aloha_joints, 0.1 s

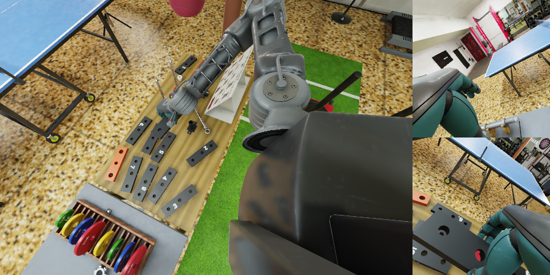R joints 77 95 -111 140 23 -65 95, 363 -384 271, 0 0 -100, 88 -48 0, 50, tips 15 14 124, 23 79 125, 6 79 125, -10 42 56. L joints -10 76 19 137 45 -61 48, 498 341 505, 39 -1 -92, -92 0 -39, 96, tips 15 12 123, 21 -106 124, 4 -106 125, -13 -107 122. Torso joints 510. Base. Head -85 68. Camera 165 -57 889, 3 -37 -93, -100 -9 0
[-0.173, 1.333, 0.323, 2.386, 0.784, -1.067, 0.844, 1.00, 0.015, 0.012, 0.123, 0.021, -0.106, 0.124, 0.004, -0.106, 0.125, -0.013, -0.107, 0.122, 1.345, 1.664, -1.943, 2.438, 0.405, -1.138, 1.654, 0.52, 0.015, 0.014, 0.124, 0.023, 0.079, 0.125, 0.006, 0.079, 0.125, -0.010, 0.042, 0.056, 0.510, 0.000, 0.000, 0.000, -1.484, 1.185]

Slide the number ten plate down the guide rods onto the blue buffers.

[-0.167, 1.342, 0.316, 2.384, 0.783, -1.065, 0.852, 1.00, 0.015, 0.012, 0.123, 0.021, -0.106, 0.124, 0.004, -0.106, 0.125, -0.013, -0.107, 0.122, 1.460, 1.805, -1.849, 2.472, 0.617, -1.120, 1.405, 0.36, 0.019, 0.058, 0.110, 0.022, 0.055, 0.120, 0.006, 0.057, 0.119, -0.010, 0.042, 0.056, 0.510, 0.000, 0.000, 0.000, -1.483, 1.185]
